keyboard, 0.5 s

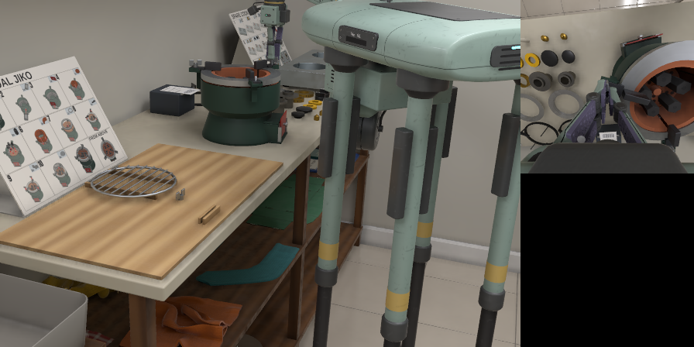R 50 375 2076, 0 100 -1, -44 0 -90, 3. Base. Camera 606, 1 35 94, 100 -3 0

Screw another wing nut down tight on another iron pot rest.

> r3 z12
